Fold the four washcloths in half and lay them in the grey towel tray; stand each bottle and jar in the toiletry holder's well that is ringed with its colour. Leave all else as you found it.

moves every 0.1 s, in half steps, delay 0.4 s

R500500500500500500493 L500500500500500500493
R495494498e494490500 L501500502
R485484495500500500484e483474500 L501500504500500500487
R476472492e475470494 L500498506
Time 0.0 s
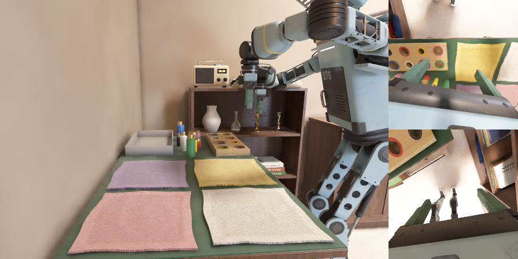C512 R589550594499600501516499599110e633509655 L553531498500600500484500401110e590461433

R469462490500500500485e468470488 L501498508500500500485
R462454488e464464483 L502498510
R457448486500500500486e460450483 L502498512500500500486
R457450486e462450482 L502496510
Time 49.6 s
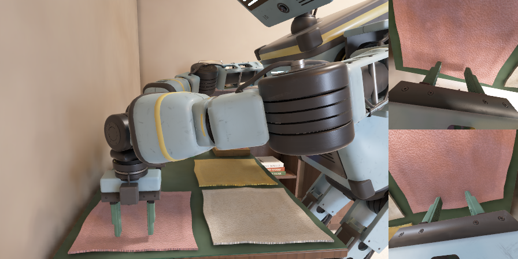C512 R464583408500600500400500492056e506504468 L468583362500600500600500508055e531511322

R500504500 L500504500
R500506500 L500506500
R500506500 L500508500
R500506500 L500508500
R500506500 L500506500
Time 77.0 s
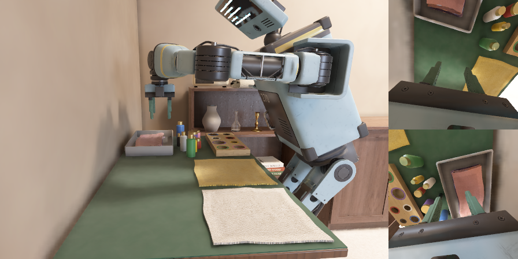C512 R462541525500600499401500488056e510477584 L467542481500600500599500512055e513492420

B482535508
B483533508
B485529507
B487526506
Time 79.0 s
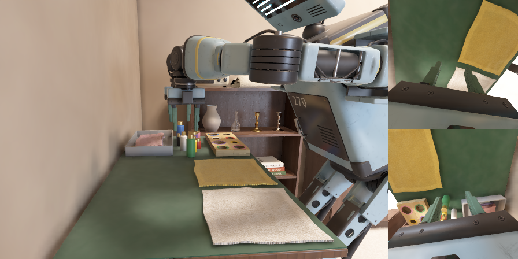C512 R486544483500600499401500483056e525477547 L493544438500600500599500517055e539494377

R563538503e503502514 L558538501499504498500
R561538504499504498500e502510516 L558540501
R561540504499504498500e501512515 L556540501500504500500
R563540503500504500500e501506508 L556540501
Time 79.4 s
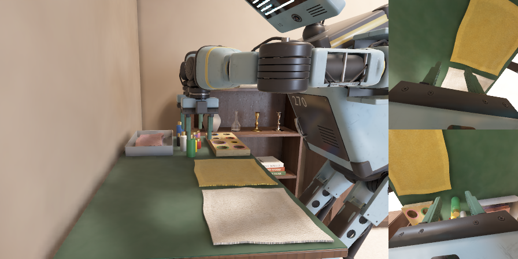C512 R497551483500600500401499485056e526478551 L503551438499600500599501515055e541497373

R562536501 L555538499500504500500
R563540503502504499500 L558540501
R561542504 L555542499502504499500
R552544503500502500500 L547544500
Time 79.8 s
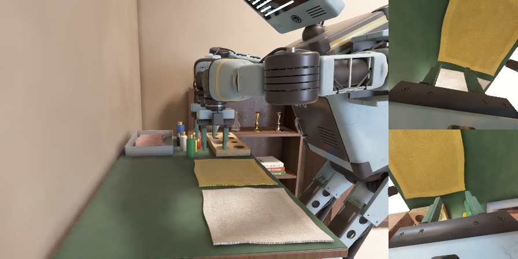C512 R512561484499600500401499488056e526480554 L517561439499600500599501512055e544503367

R543550501500502500500 L539550501499502498500
R527552503 L525552499
R513552502e494526489 L513550500
R504544499 L504544501
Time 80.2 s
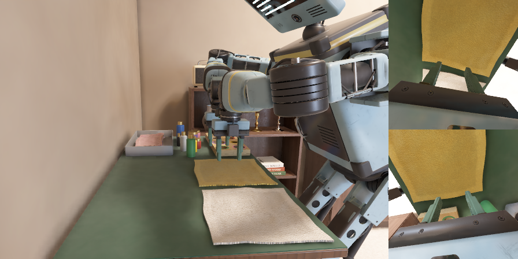C512 R524570484499600500400499490056e526483554 L529570439499600501600501509055e547509364

R502534499 L500536500
R500518500 L500520500
hold
hold
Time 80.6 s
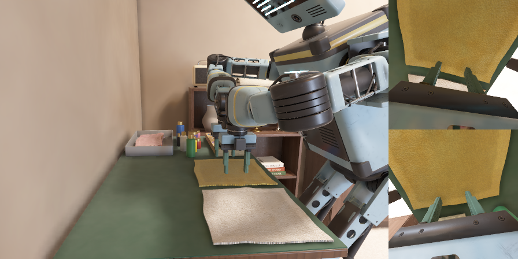C512 R528581484500600500400500491056e524490551 L533581439500600500600500509055e548515365

hold
R500502500
R500504500 L500504500
R500506500 L500506500
R500506500 L500506500
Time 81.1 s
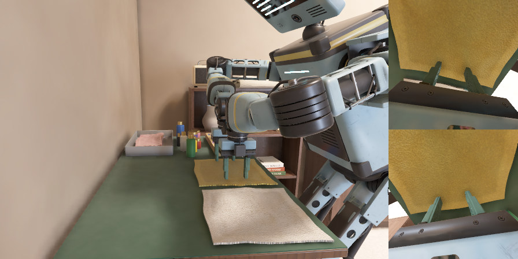C512 R528583484500600500400500491056e524491551 L533583439500600500600500509055e548516365

R500504500 L500506500
R500504500 L500506500
R500504500500500500493 L498506501501500502494
L498506501
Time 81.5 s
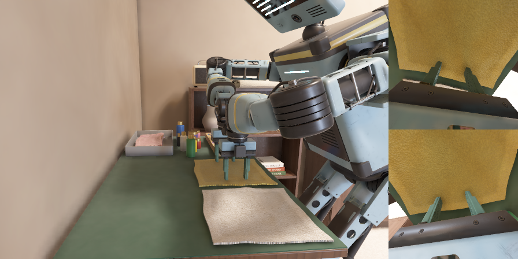C512 R528584484499600500400500491056e524492551 L533584439500600500600500509055e548516365

R500502500 L500506500
R500506500 L500506500
R500508500
hold
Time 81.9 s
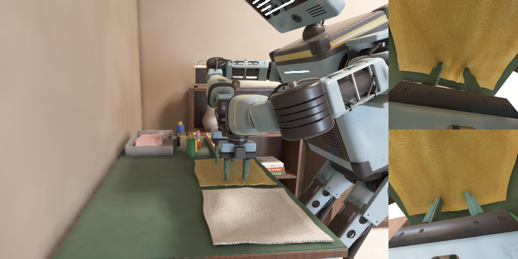C512 R528585484499600500400499491049e524492551 L533585439499600500600501509049e549517365

R500506500499500498493 L500506500499500498492
hold
L499504498500500500500
hold
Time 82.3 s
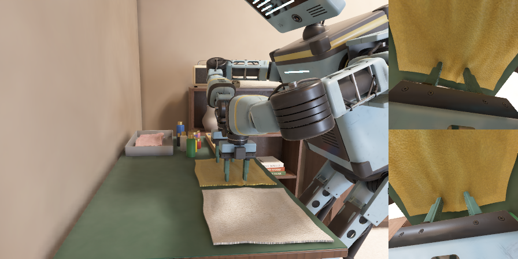C512 R528585484499600500400499491050e524493551 L533585439499600500600501509049e549517365

R500504500500500500494 L499506498500500500495
hold
hold
R501506502
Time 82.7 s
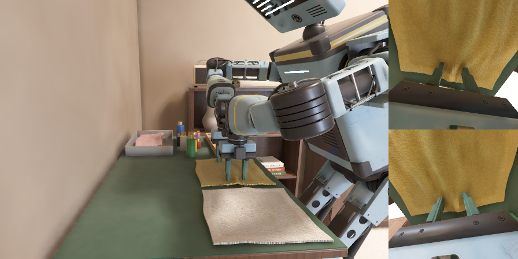C512 R528585484500600500400500491043e524493551 L533585439500600500600500509042e549517365

R501506502500500500494 L500506500500500500494
hold
hold
hold
R500506500500500500494 L499504498500500500494
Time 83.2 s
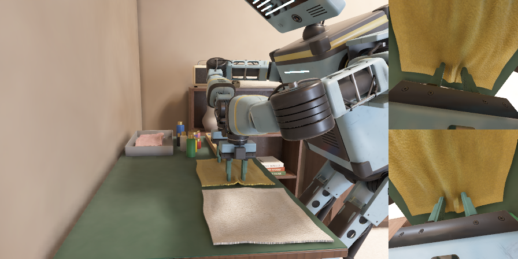C512 R528585484499600500400499491032e524493551 L533585439500600500600500508032e549517365

hold
R500504500
L499506498
R501506502499500498494 L499506498500500500494
hold
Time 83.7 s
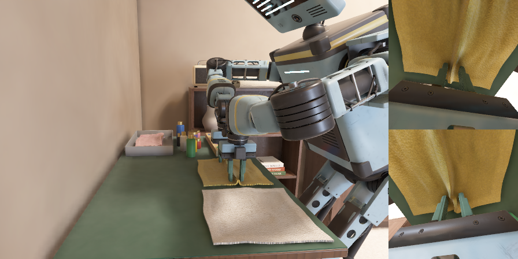C512 R528585484499600500400499491027e524493551 L533585439500600500600500508026e549517365

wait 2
R500506500502502499494 L499506498499498498494
hold
R501506502500500500500 L499506498498500501500
hold
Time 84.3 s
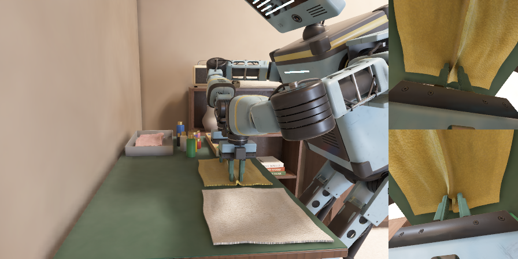C512 R528585484500600500400500491021e524493551 L533585439499600501600500508021e549517365

R501506502500500500494 L500506500500500500494
hold
hold
hold
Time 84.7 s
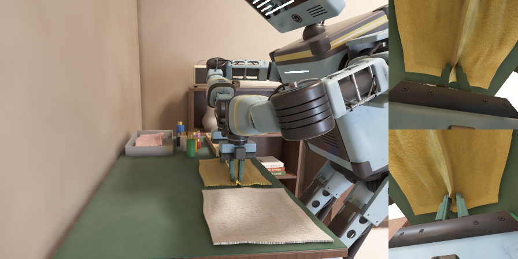C512 R528585484499600500400499491016e524493551 L533585439500600500600500508016e549517365

R501506502502500499496 L499506498500500500496
hold
hold
hold
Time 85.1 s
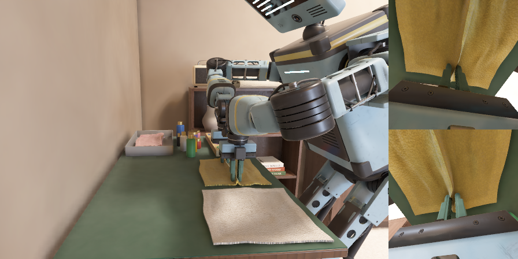C512 R528585484499600500400499491011e524493551 L533585439500600500600500508011e549517365

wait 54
R501496502499500498500 L500498500
R501484502 L500486500
R501472502 L500472500499500498500
R500462500 L502460499
R500456500 L502454499
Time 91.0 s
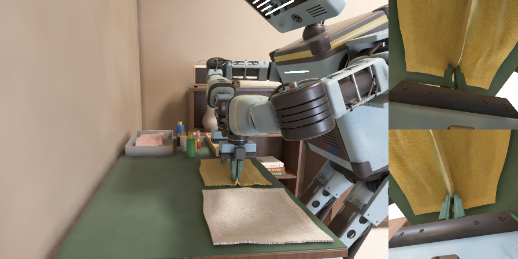C512 R528585484500600500400500491006e524493551 L533585439499600500600501508006e549517365

R500450500 L500450500
R500448500e506464506 L500450500
R500450500e507462508 L498450501
R500450500 L500450500
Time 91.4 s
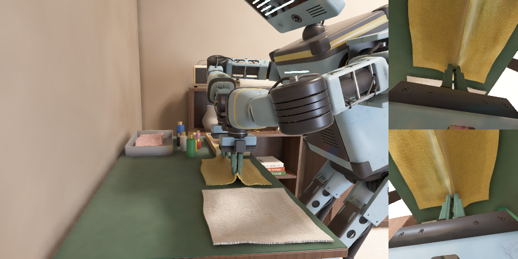C512 R528577484500600500400500491006e525488553 L533577439500600500600500508006e548513364

R500452500 L500450500
R500450500 L500448500
R500450500 L498448501499500498500
R497452499 L498452501
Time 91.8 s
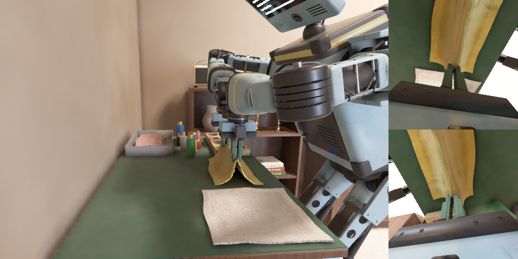C512 R528566484500600500400500491006e526481555 L533566439500600500600500508006e547507364

R491454499 L492454501
R482460498499500498500e508478504 L482460498
R476464498 L474462499e496474501
R467470497 L467470497
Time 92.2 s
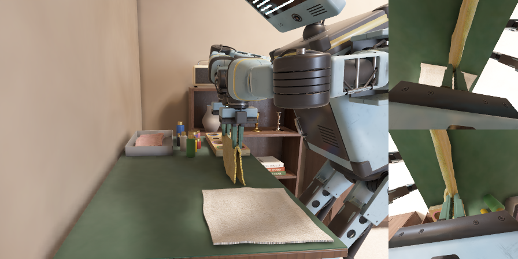C512 R528555484500600500400500491006e528475557 L532555439501600500600500508006e546502364

R460472495 L460472495
R456474495 L456476495
R455474493 L456476495
R456476495 L456476497
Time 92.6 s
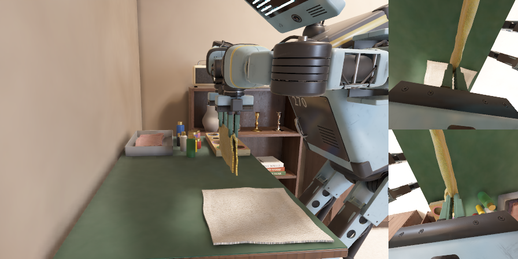C512 R523547484501600499400501491006e529472558 L527547438501600500600499508006e546497365

R456476495e499490485 L456474497
R456476495 L456474495
R457476492 L456474495
R457476494 L456476495
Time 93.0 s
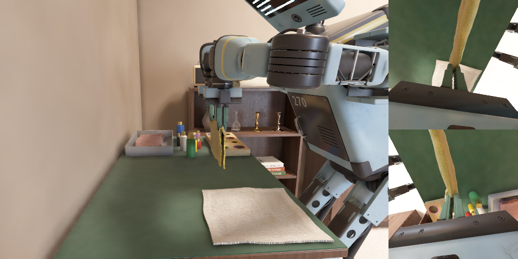C512 R513541483501600500400501491006e529471556 L517541437501600500600499508006e544494367

R456474495 L456476495
R456476495 L456476497
R456476495 L456476495
R456474495 L456474495
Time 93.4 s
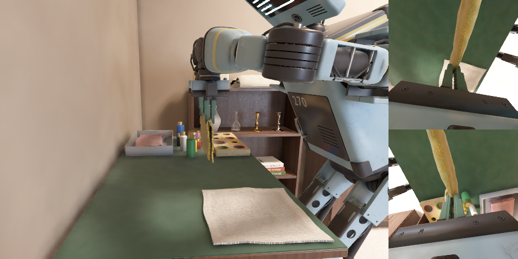C512 R504536481501600500400501491006e529470553 L508536436501600500600499508006e543491370

R456476495501500502500e499488475 L456474497
R460478495e499488473 L458476496
R464480494 L464480496
R471484496 L471484496
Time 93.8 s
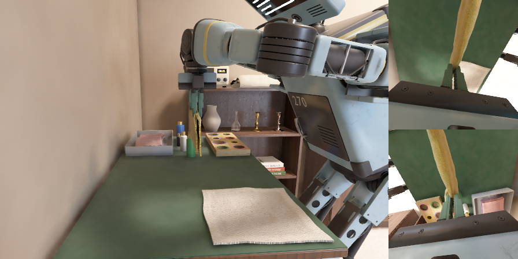C512 R494530480501600500400501491006e528470549 L498530435501600500600499508006e541488374

R480488499 L480488499
R489492500 L489492500501498502500
R496498499
hold
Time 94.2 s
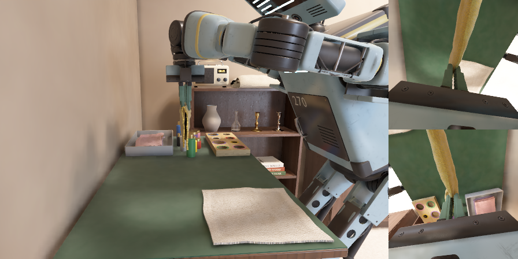C512 R486526479501600500400501491006e527468544 L490526434501600500600499508006e539486379

hold
hold
hold
L500502500
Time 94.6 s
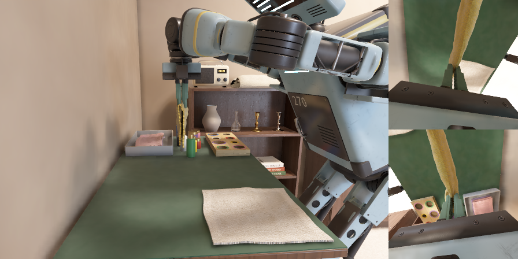C512 R485525479501600500400501491006e527469543 L489525434500600500600500509006e539485379

L498502501
hold
hold
hold
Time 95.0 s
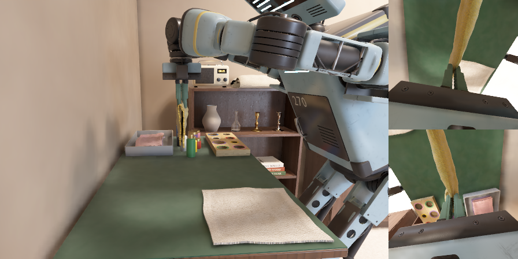C512 R485525479501600500400501491006e527469543 L489525434500600500600500509006e539485379

hold
hold
hold
hold
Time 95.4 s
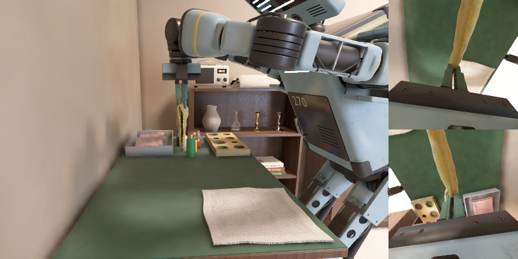C512 R485525479501600500400501491006e527469543 L488525434501600500600500509006e539485379

hold
hold
hold
hold
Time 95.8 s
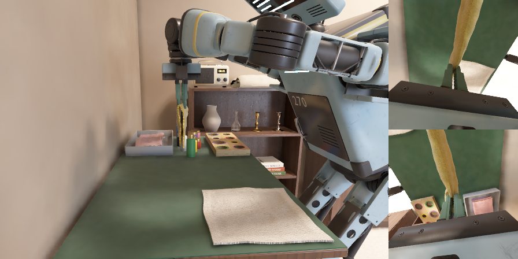C512 R485525479501600500400501491006e527469543 L488525434500600500600500509006e539485379

hold
hold
hold
hold
B502497499
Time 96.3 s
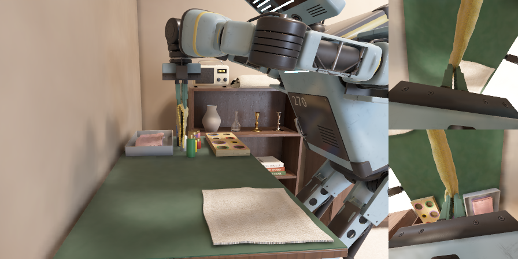C512 R485525479501600500400501491006e527469543 L488525434500600500600500509006e539485379

B504492498
L499500503 B507487497
B509482496
B512477494
B514473493
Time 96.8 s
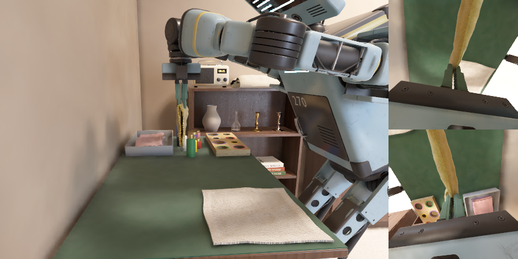C512 R484525480500600500400500491006e527469544 L488525435500600500600500509006e538485381

B515470493
B517467492
B518465492
B518464491
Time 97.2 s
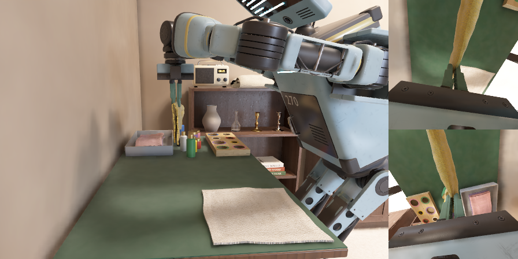C512 R479525492500600500400500493006e522468555 L481525447500600500600500507006e531485391

B519464491
B519464491
B518465491
B517466492
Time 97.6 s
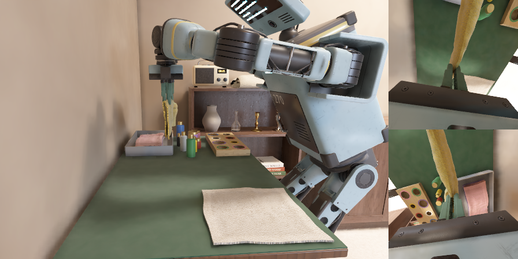C512 R470525510501600500400501495006e515469572 L472525465501600500600499505006e520485408

B516469493
B514473493
B512477494
B509482495
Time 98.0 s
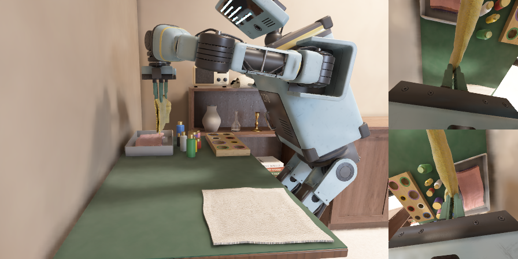C512 R462525529501600500400501498006e509469590 L462525484501600500600499502006e509485426

B507487497
B504492498
B502496499
hold
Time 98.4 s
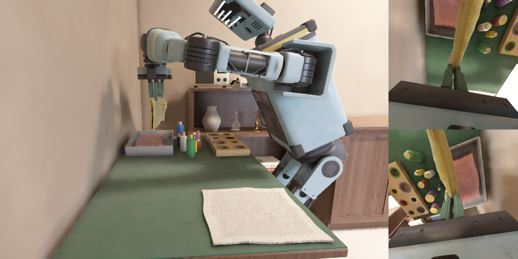C512 R456525542501600500400501500006e505469602 L456525497501600500600499500006e502485438

hold
hold
hold
R500500500
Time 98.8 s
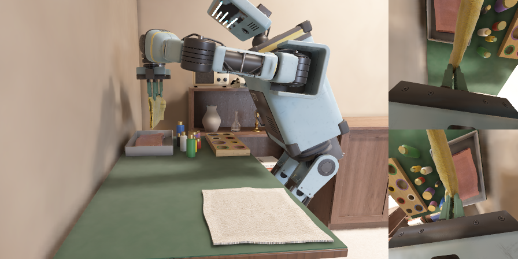C512 R455525545501600500400501500006e504469604 L455525500501600500600499500006e500485441

hold
hold
hold
R495504504 L495502504
R490506508501500502500 L491506510501500502500
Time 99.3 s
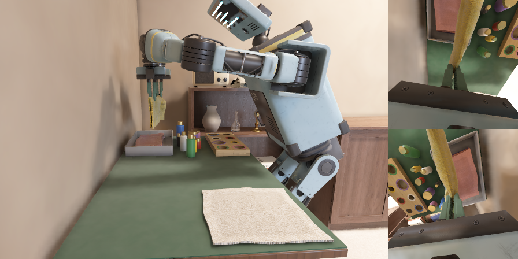C512 R456525545501600500400501500006e504469604 L455525500500600500600500500006e500485440

R484510514499498504500 L488512513499498504500
R481512518500498506500 L484512514499498504500
R477514519500498506500 L481514518500498506500
R475514520500498506500 L480516522500498506500
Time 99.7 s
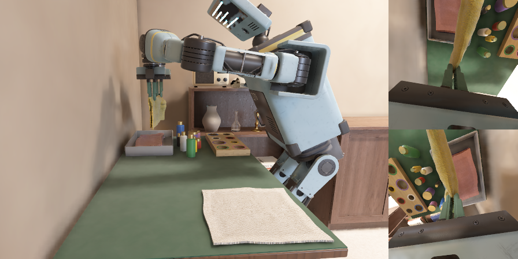C512 R455525545500600500400500500006e504469604 L454525500500600500600500500006e500486442

R474516522500498506500 L480516522500498506500
R476516521500498506500 L478514521500498506500
R475516520500498506500 L478516521500498506500
R475516520498498507500 L478516521498498507500
